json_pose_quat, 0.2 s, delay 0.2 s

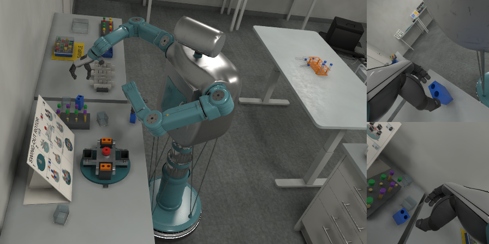R 449 -424 202, 0 0 -100, 93 -36 0, 50, tips 15 14 125, 21 79 126, 4 79 125. L 216 -222 95, 0 0 -100, 59 81 1, 58, tips 15 -11 124, 21 -83 125, 4 -83 125. Base. Camera 894 1137 1329, -46 -61 -64, -87 47 18
{"right": {"position": [0.449, -0.424, 0.202], "rotation": [0.001, -0.826, -0.563, 0.001], "gripper": 0.050, "thumb": [0.015, 0.014, 0.125], "index": [0.021, 0.079, 0.126], "middle": [0.004, 0.079, 0.125]}, "left": {"position": [0.216, -0.222, 0.095], "rotation": [0.002, 0.309, 0.951, 0.002], "gripper": 0.058, "thumb": [0.015, -0.011, 0.124], "index": [0.021, -0.083, 0.125], "middle": [0.004, -0.083, 0.125]}, "base": [0.000, 0.000, 0.000]}

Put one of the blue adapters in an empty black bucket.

{"left": {"position": [0.216, -0.221, 0.077], "rotation": [0.000, 0.309, 0.951, -0.004], "gripper": 0.040, "thumb": [0.016, -0.027, 0.123], "index": [0.021, -0.073, 0.124], "middle": [0.004, -0.076, 0.125]}}
